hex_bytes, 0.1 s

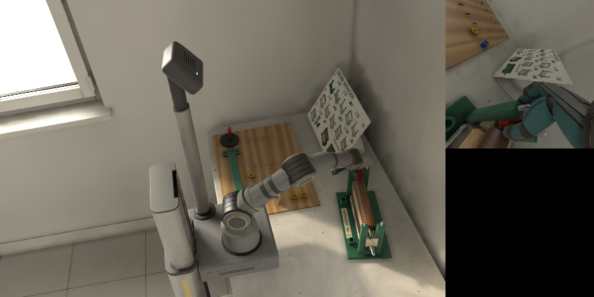R 371 1389 1314, 26 97 1, 7 -3 100, 35, tips 11 9 105, 17 57 106, 3 57 105. Base. Camera 2283, -8 67 73, 99 12 0

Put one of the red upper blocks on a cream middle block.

7F48037CE8008008008547FF7EF8007FF80E80080080D800800800800
